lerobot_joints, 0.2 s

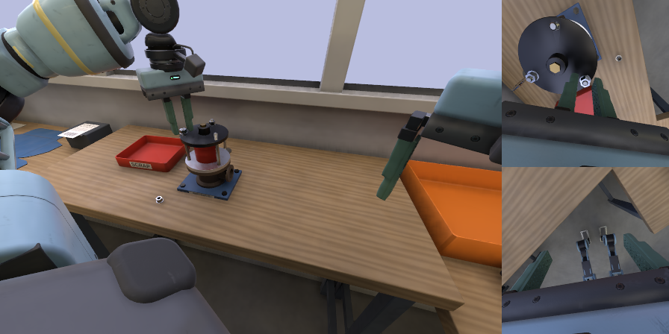R joints 153 9 -84 87 120 -101 82, 432 17 207, 0 0 -100, 0 -100 0, 110. L joints 29 106 28 108 113 -107 -73, 385 468 169, 0 0 -100, -99 15 0, 22. Torso joints 320. Camera 203 63 357, 57 58 -58, 71 -70 0
{"right_j1.pos": 152.7, "right_j2.pos": 9.1, "right_j3.pos": -84.4, "right_j4.pos": 87.0, "right_j5.pos": 119.5, "right_j6.pos": -100.9, "right_j7.pos": 82.3, "right_grip.pos": 100, "left_j1.pos": 29.2, "left_j2.pos": 105.6, "left_j3.pos": 28.0, "left_j4.pos": 107.6, "left_j5.pos": 113.2, "left_j6.pos": -107.1, "left_j7.pos": -73.4, "left_grip.pos": 20, "t1.pos": 320.5}

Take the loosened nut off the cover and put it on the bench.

{"right_j1.pos": 152.7, "right_j2.pos": 9.2, "right_j3.pos": -84.4, "right_j4.pos": 87.0, "right_j5.pos": 119.5, "right_j6.pos": -100.9, "right_j7.pos": 82.3, "right_grip.pos": 100, "left_j1.pos": 27.3, "left_j2.pos": 104.8, "left_j3.pos": 30.5, "left_j4.pos": 107.5, "left_j5.pos": 112.7, "left_j6.pos": -108.0, "left_j7.pos": -101.9, "left_grip.pos": 20, "t1.pos": 320.5}
